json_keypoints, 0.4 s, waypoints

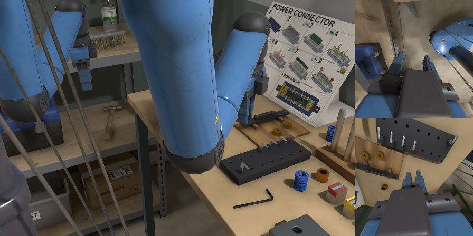R 464 -97 104, 5 3 -100, -99 -13 -6, 14. L 323 383 105, 9 6 -99, -56 -82 -10, 54. Base. Camera -201 -511 545, 62 60 -50, 69 -72 -2
{"right": {"points": [457.3, -100.1, 224.1, 480.2, -94.4, 105.2, 446.9, -98.8, 103.4]}, "left": {"points": [312.6, 375.6, 224.6, 302.7, 352.6, 101.6, 344.0, 413.2, 109.1]}, "base": [0.0, 0.0, 0.000]}

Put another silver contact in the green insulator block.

{"right": {"points": [452.3, -171.4, 207.4, 472.7, -172.5, 88.0, 440.7, -161.9, 87.2]}, "left": {"points": [313.8, 375.4, 224.4, 304.0, 352.5, 101.4, 345.3, 413.0, 108.8]}, "base": [0.4, 0.0, 0.000]}
